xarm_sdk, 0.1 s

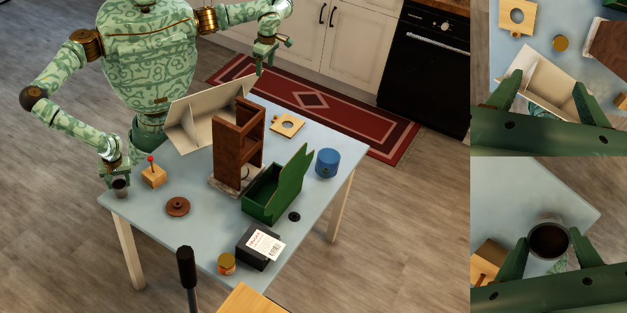R 481 -269 72, -1 0 -100, -17 -98 0, 57. L 384 368 365, 0 0 -100, 53 -85 1, 71. Base. Camera 1701 -325 1402, -64 28 -72, 39 92 1
right.set_servo_cartesian([481.0, -269.2, 72.2, -179.9, 0.9, -10.0])
right.set_gripper_position(444)
left.set_servo_cartesian([384.4, 367.6, 365.3, 179.7, 0.0, 31.8])
left.set_gripper_position(548)
base.move(0.0, 0.0, 0.0)

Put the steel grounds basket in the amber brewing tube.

right.set_servo_cartesian([480.6, -269.4, 97.2, -180.0, 0.9, -10.0])
right.set_gripper_position(366)
left.set_servo_cartesian([384.1, 367.7, 365.4, 179.7, 0.0, 31.8])
base.move(0.0, 0.1, 0.0)
